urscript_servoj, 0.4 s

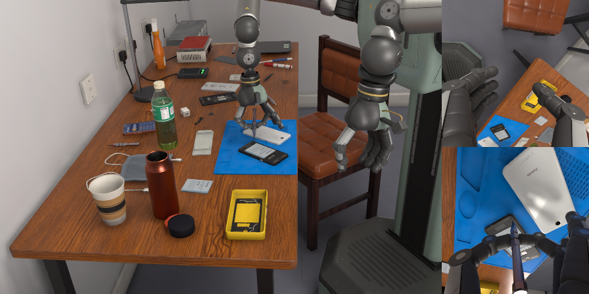R joints 106 55 -116 122 -68 3 -18, 441 -236 59, 1 12 -99, -99 11 0, 5, tips 0 -13 129, 23 81 144, 0 10 131, -23 81 144. L joints 139 55 -126 125 -75 15 -26, 472 291 217, 18 0 -98, 98 -2 18, 52, tips 0 36 145, 23 -34 146, 0 -34 146, -23 -34 146. Torso joints 630. Base. Camera 1056 971 770, -33 -80 -49, -90 42 -8
servoj([1.8557, 0.9542, -2.0282, 2.1352, -1.1824, 0.0531, -0.3114]) # right
rq_move(245) # right
set_thumb([0.000, -0.013, 0.129]) # right
set_index([0.023, 0.081, 0.144]) # right
set_middle([0.000, 0.010, 0.131]) # right
set_ring([-0.023, 0.081, 0.144]) # right
servoj([2.4259, 0.9639, -2.2016, 2.1853, -1.3176, 0.2600, -0.4496]) # left
rq_move(149) # left
set_thumb([0.000, 0.036, 0.145]) # left
set_index([0.023, -0.034, 0.146]) # left
set_middle([0.000, -0.034, 0.146]) # left
set_ring([-0.023, -0.034, 0.146]) # left
set_torso([0.630])
set_base([0.000, 0.000, 0.0000])

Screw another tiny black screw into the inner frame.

servoj([1.8405, 0.9347, -2.0091, 2.2016, -1.2096, -0.0749, 0.7135]) # right
rq_move(255) # right
set_thumb([0.000, 0.009, 0.112]) # right
set_index([0.023, 0.082, 0.144]) # right
set_middle([0.000, -0.023, 0.098]) # right
set_ring([-0.023, 0.082, 0.144]) # right
servoj([2.4280, 0.9623, -2.2005, 2.1840, -1.3195, 0.2636, -0.4498]) # left
set_middle([0.000, -0.034, 0.147]) # left
set_ring([-0.023, -0.034, 0.147]) # left
set_torso([0.628])
set_base([0.000, 0.000, 0.0001])
